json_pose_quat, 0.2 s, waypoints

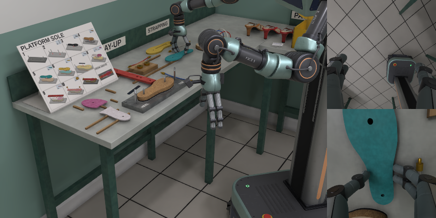R 367 -664 823, -6 8 -100, 59 -80 -10, 44, tips 0 -31 145, 12 30 146, -12 30 146. L 528 333 972, 0 0 -100, 0 -100 0, 126, tips 0 75 145, 12 -74 147, -12 -74 147. Base. Camera 892 1400 1584, -17 -87 -47, -98 21 -2
{"right": {"position": [0.367, -0.664, 0.823], "rotation": [0.047, -0.948, -0.314, 0.015], "gripper": 0.044, "thumb": [0.000, -0.031, 0.145], "index": [0.012, 0.030, 0.146], "middle": [-0.012, 0.030, 0.146]}, "left": {"position": [0.528, 0.333, 0.972], "rotation": [0.000, -1.000, 0.000, 0.001], "gripper": 0.126, "thumb": [0.000, 0.075, 0.145], "index": [0.012, -0.074, 0.147], "middle": [-0.012, -0.074, 0.147]}, "base": [0.000, 0.000, 0.000]}

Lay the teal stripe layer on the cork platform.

{"right": {"position": [0.367, -0.664, 0.822]}}
